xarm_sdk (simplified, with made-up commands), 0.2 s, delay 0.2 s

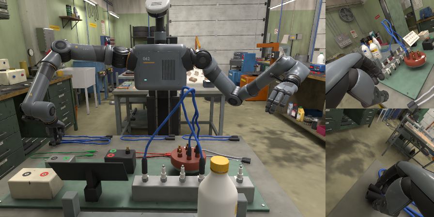R 330 -513 19, 2 -6 -100, -99 -11 -1, 22, tips 13 27 123, 25 67 125, 6 64 124, -13 42 57. L 422 470 221, 17 -39 -90, -82 45 -35, 24, tips 17 -27 124, 25 -67 124, 6 -67 124, -13 -40 67. Base. Camera 1281 106 473, -96 -8 -28, -8 100 -1
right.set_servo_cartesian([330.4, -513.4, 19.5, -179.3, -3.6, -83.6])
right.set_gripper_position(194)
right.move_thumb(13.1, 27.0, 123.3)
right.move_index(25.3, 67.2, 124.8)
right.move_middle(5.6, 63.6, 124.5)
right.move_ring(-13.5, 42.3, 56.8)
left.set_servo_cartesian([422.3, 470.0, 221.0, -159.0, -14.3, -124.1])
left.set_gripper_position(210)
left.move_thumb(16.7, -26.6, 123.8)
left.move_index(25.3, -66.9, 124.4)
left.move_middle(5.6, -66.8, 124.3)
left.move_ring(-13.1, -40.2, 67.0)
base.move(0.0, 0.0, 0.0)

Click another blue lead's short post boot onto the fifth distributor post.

right.set_servo_cartesian([330.9, -513.3, 52.6, -179.1, -3.6, -83.7])
right.set_gripper_position(61)
right.move_thumb(20.8, 64.4, 107.8)
right.move_index(23.3, 46.6, 117.8)
right.move_middle(5.6, 46.4, 116.7)
right.move_ring(-13.4, 42.6, 56.4)
left.set_servo_cartesian([421.8, 470.2, 221.2, -159.0, -14.3, -124.1])
left.move_thumb(16.8, -26.7, 124.0)
left.move_index(25.2, -67.3, 124.4)
left.move_middle(5.6, -67.0, 124.3)
left.move_ring(-13.1, -40.2, 67.2)
